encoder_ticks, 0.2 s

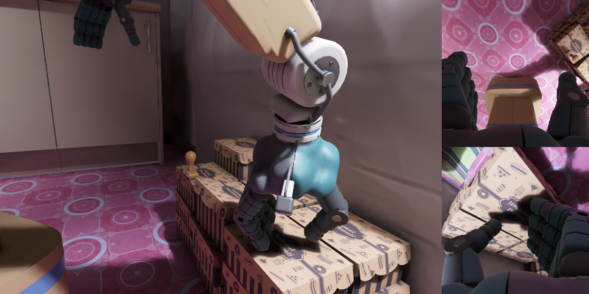R joints -4 45 51 81 -38 -140, 314 -658 282, 35 2 -94, -1 100 2, 50, tips 0 -40 180, 43 36 183, 14 36 183, -14 36 183, -43 36 183. L joints 63 -12 66 -2 -116 115, 623 -26 642, 0 0 -100, 0 -100 0, 156, tips 0 97 180, 43 -93 183, 14 -93 183, -14 -93 183, -43 -93 183. Torso joints 251. Camera -108 -687 513, 91 34 -24, 35 -94 2
2005,2564,2630,2975,1616,452,50,0,-40,180,43,36,183,14,36,183,-14,36,183,-43,36,183,2765,1911,2802,2029,728,3360,156,0,97,180,43,-93,183,14,-93,183,-14,-93,183,-43,-93,183,251

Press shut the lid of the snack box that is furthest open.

1957,2583,2733,2926,1630,549,52,0,-40,180,43,41,185,14,37,183,-14,37,183,-43,37,183,2763,1912,2806,2029,726,3359,156,0,97,180,43,-93,183,14,-93,183,-14,-93,183,-43,-93,183,251
